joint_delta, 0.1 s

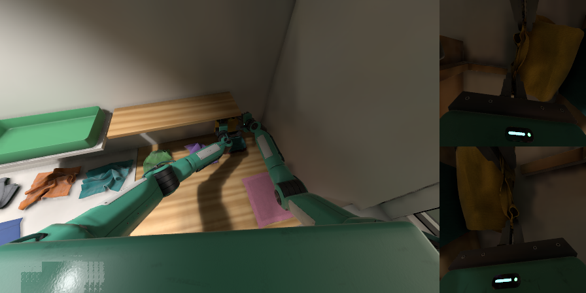R joints 35 5 -11 56 57 -24 -139, 866 -162 160, 87 39 -29, 27 11 96, 5. L joints 47 -6 -70 41 -59 -48 22, 828 -55 168, 100 0 -4, -4 0 -100, 6. Torso joints 807. Base. Head -3 52. Camera 133 -5 791, 62 -3 -79, -5 -100 0

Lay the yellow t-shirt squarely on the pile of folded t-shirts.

R500503491482561521447497 L500495501487504508500497 B500500500
